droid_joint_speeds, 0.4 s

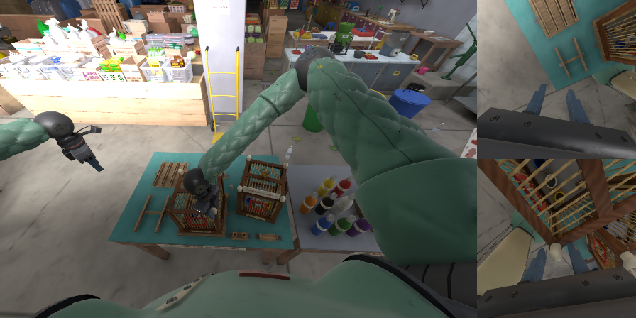R joints 95 8 -125 124 -96 66 52, 428 63 1025, -10 -18 -98, 88 -48 0, 42. L joints 85 81 -97 113 84 -79 -16, 631 541 1150, 0 0 -100, -76 -65 0, 40. Torso joints 926. Base. Head -7 49. Camera 141 -2 1682, 65 -8 -76, -12 -99 1

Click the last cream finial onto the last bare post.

[0.14, 0.07, 0.12, 0.04, 0.23, 0.12, -0.12, 0.62, 0.00, 0.00, 0.00, 0.00, 0.00, 0.00, 0.00, 0.64, 0.000, 0.000, 0.000, 0.000, 0.00, 0.00]
